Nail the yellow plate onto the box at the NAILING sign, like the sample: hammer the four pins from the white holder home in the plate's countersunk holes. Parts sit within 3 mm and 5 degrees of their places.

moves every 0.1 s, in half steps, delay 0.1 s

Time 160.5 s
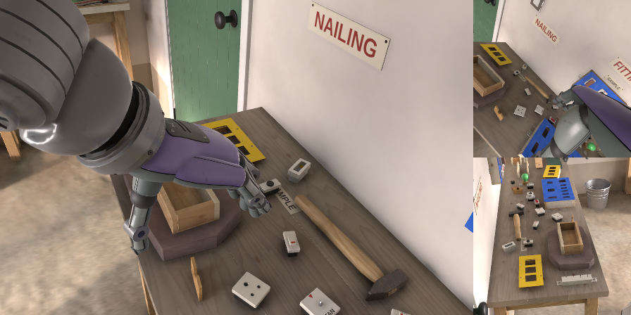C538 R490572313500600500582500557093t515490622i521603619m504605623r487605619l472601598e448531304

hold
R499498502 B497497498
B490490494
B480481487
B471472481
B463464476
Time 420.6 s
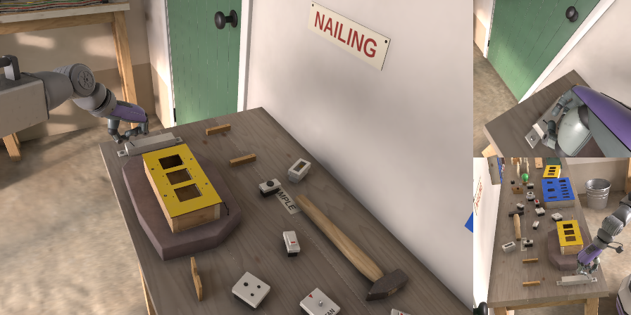C538 R438643443500600500574500567000t517536604i519561604m507536587r491531578l482532570e410588399

hold
hold
hold
R501496498
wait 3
R498504499500504500500
R499512497500506500500
R501518498500506500500
R501516498500506500500
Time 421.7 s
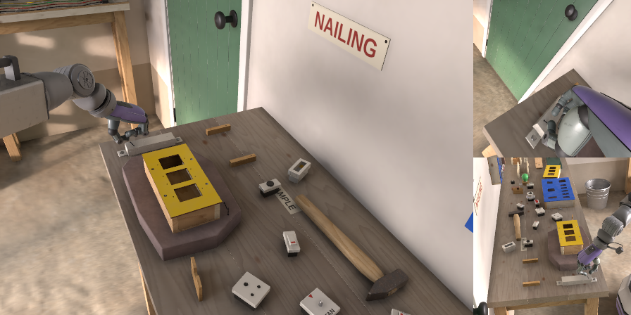C538 R438644443500600500576501565000t517536604i519561604m507536587r491531578l482532570e410589399

R501510498
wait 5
R501498498
hold
hold
hold
R499500497
R499502497
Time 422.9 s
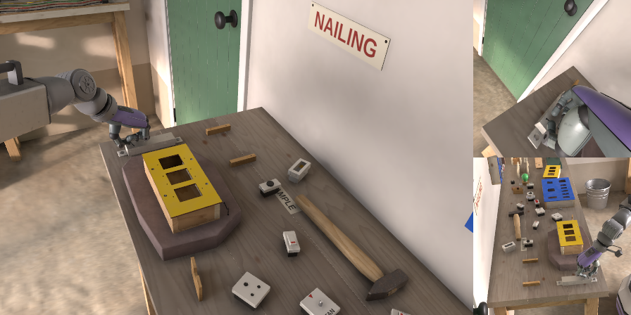C538 R439646443500600499577501563000t517536604i519561604m507536587r491531578l482532570e410591400

R501506498
R501506498
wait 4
R499502497
Ri499500501
hold
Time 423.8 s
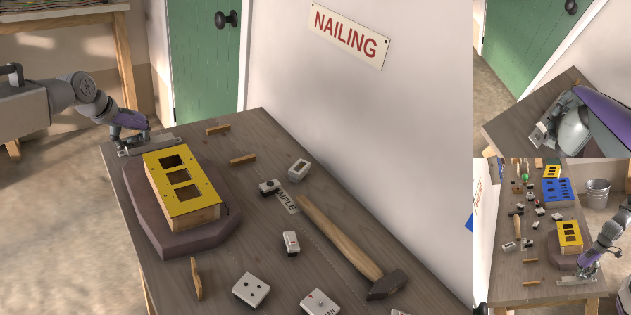C538 R439648443500600500577500563000t517536604i519560603m507536587r491531578l482532570e410592400

R499502497
R499504497
Ri499500502
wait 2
R499502497t500502500i500498500
Rt501504498i501496498m500500499r500500499l501500499
R499504497t501509496i501492496m500498496r500499496l501499497
Rt502511494i502491495l502499496
Rt501507497i501494497m500498496r500499496l502499496
Rt500503500i500498500m500498496r500499496l502500496
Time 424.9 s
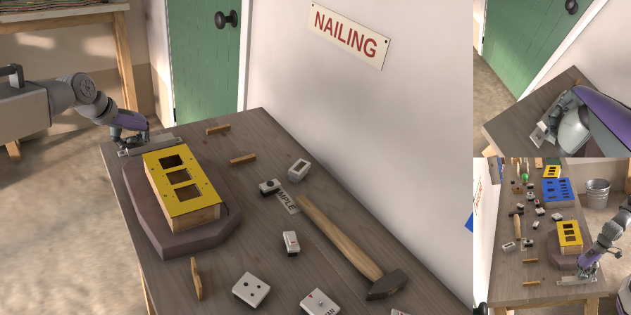C538 R439648443500600499577501563000t518542601i520554601m507534583r492531575l483531567e410592400

R501500498t499497502i499503502m500498496r500499496l501500496
R501502498i499503502m500499496r500499496
Ri499503502m500501499r500500499l500500502
R499504497t500496502i499504502m500502503r500501502l500501505
Rm500502505r500501504
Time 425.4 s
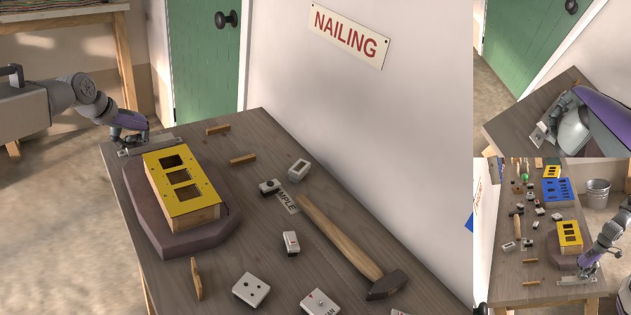C538 R439648443500600500577501563000t518541602i520554601m507533579r492530572l483531563e410592400

R499502497m500502505l500501505
hold
hold
R501504498m499501501r499500501l500501502
hold
hold
R501502498
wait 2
Rt500503501i500498501r500500499
R499504497t501505499i501496499m501499497r501499496l501500497
